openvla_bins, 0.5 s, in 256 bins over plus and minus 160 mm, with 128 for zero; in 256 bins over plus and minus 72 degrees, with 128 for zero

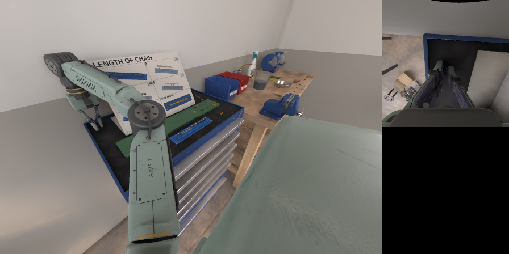R -418 -12 569, 0 80 60, 67 -45 59, 10. Base. Head -49 37. Camera 353, 0 -80 -60

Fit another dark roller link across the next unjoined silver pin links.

151 127 99 128 128 128 1 128 128 128 128 128
